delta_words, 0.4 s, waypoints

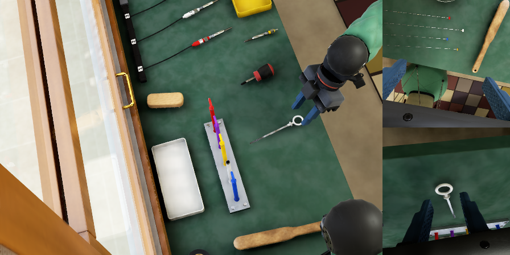R 111 1269 659, -45 87 -20, 40 0 -92, 40. L 128 1008 225, 0 100 0, -24 0 97, 110. Camera 1311, -12 89 45, 99 13 0

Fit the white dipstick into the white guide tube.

R left 8 down 26 near 3 tipaway 0 close 40 L right 0 tipaway 0
